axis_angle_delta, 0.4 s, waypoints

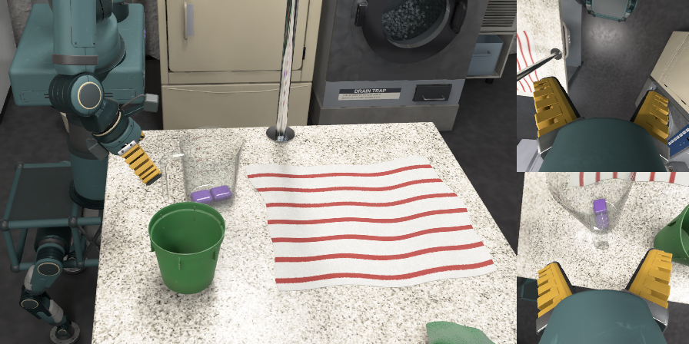R 194 -549 138, 53 15 -83, 25 -97 -1, 86. L 393 -18 460, 0 0 -100, 0 100 0, 87. Camera 239 -1486 848, 14 77 -62, 99 -13 6

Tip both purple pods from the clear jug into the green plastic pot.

right position: -1.8 -0.8 -1.7; rotation: 0.24 -0.97 0.00 30.1
left position: 0.0 0.0 0.0; gripper: 8.7
